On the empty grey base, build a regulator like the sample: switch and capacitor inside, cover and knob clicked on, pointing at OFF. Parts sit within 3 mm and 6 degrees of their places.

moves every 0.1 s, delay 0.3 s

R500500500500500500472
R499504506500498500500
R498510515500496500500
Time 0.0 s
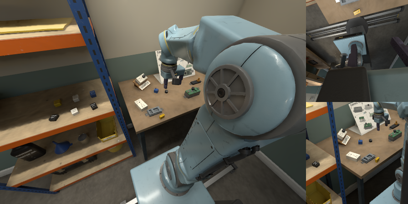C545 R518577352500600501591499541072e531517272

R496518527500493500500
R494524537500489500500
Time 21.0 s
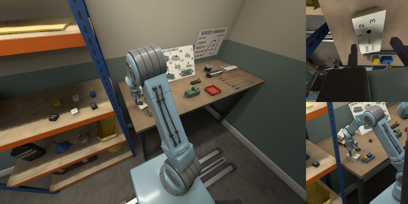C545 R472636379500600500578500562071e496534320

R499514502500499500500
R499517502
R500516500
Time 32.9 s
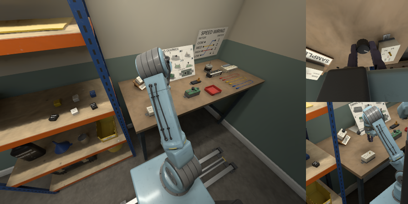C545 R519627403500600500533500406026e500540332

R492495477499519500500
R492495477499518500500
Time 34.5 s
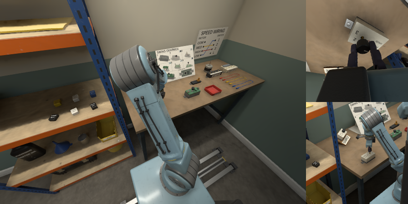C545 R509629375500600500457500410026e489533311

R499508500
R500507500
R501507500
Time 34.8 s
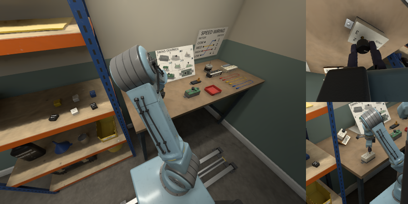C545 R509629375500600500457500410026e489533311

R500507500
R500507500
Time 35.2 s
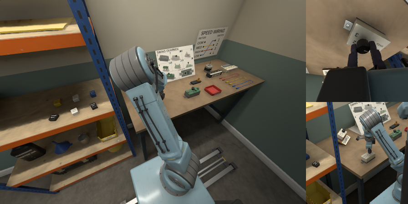C545 R509633375500600500457500410026e488534313

hold
R500503500
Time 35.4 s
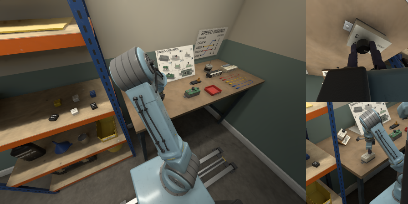C545 R509634375500600500457500410026e488535313

R500507500
R500509500
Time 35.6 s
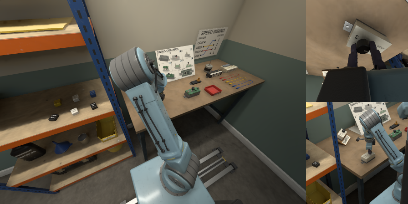C545 R509634375500600500457500410026e488535314

R500510500
hold
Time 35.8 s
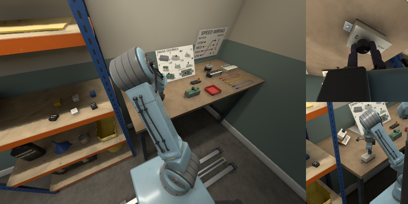C545 R509635375500600500457500410026e487535314

R500509500
hold
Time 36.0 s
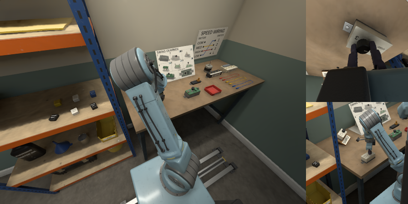C545 R509635375500600500457500410026e487535315

hold
R500502500
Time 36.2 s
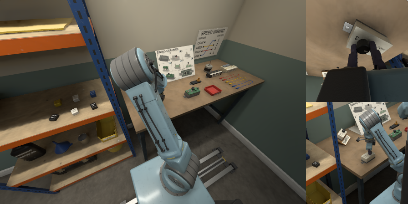C545 R509636376499600500457499410027e487536315

R500497500
R500496500
hold
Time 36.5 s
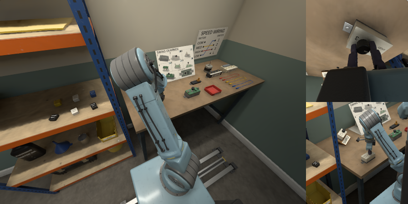C545 R509636376499600500457499410026e487536315

hold
R500500500
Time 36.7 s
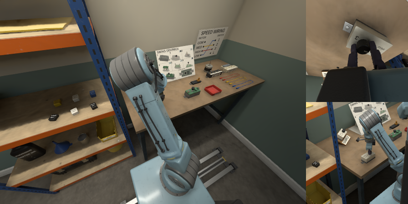C545 R509635375500600500457500410026e487535314

R500502500500500500510
hold
hold
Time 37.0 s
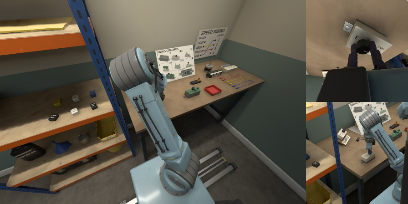C545 R509635375500600500457500410026e487535314

hold
R500498500
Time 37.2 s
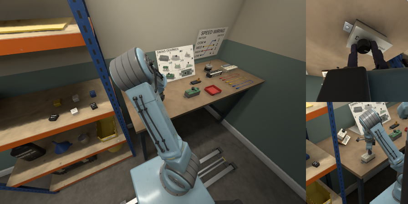C545 R509635375500600500457500410034e487535314

R500490501
R501480502500500500523
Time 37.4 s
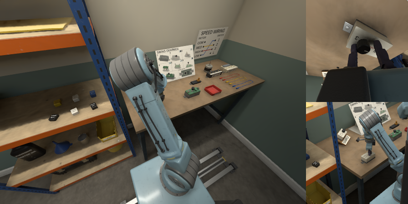C545 R509635375500600500457500410037e487535314

R500469501
R500463501e508489482
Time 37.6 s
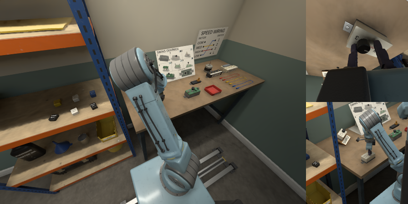C545 R509635375500600500457500410037e487535314

R500465500
R499472500
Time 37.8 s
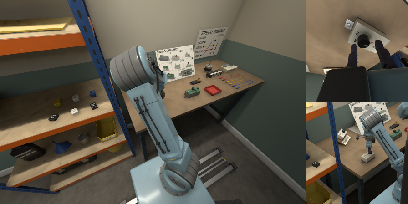C545 R509629376500600500457500410044e489534312

R500481501
R500489501
